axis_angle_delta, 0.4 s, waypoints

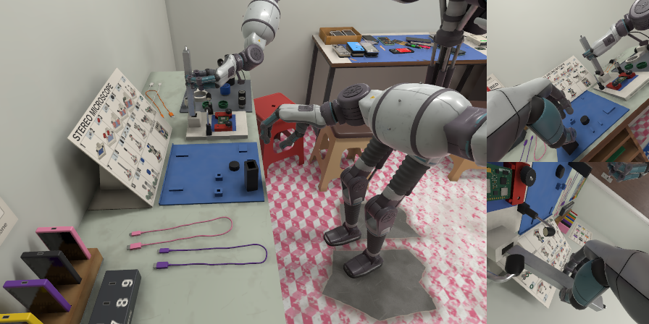R 739 -320 1019, 96 -28 0, 28 96 0, 24, tips 23 35 153, 34 79 155, 9 79 155. L 558 43 947, 36 -21 -91, -79 45 -42, 30, tips 21 -33 153, 34 -83 155, 9 -84 155. Base. Camera 881 694 1478, -24 -72 -65, -95 32 -1

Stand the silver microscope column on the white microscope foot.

right position: 0.0 0.2 -0.5; rotation: -0.13 0.89 -0.44 1.7; gripper: 0.9; thumb: 0.3 3.2 -1.2; index: -0.3 -1.7 -0.5; middle: -0.1 -1.5 -0.6
left position: 0.0 0.0 0.0; thumb: 0.0 0.1 0.1; index: 0.0 -0.1 0.0; middle: 0.0 -0.1 0.0
base: 0.0 0.0 0.0
